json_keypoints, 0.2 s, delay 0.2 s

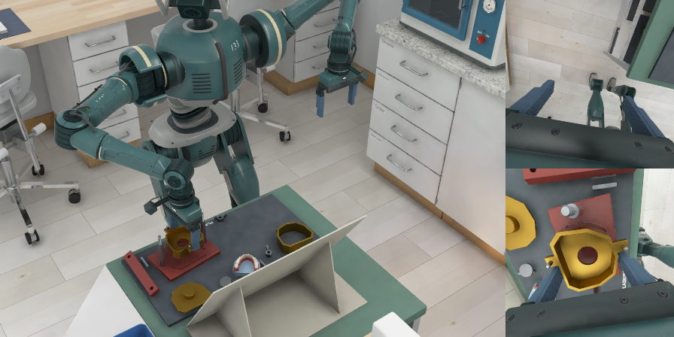R 455 -325 84, 0 0 -100, -99 -10 0, 85. L 371 254 236, 0 0 -100, 0 -100 0, 110. Base. Camera 1635 -905 1297, -66 45 -61, 57 82 -1
{"right": {"points": [455.1, -324.7, 203.8, 507.3, -319.6, 83.7, 402.5, -330.4, 83.9]}, "left": {"points": [370.5, 253.5, 356.4, 370.6, 188.5, 236.4, 370.4, 318.5, 236.4]}, "base": [0.0, 0.0, 0.000]}

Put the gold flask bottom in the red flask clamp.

{"right": {"points": [455.0, -324.0, 180.8, 502.3, -319.4, 60.7, 407.3, -329.1, 60.9]}, "left": {"points": [370.2, 253.8, 356.6, 370.4, 188.8, 236.7, 370.2, 318.8, 236.6]}, "base": [0.0, -0.2, 0.000]}
